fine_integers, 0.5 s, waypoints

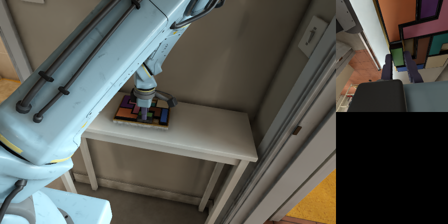R 484 -109 901, 0 0 -100, 100 6 0, 24. Camera -17 -231 1351, 77 7 -64, 16 -98 9
48428,-10854,90115,-21551,-22799,30,2423

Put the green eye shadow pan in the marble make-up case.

48540,-10758,88618,-21612,-22870,43,2050
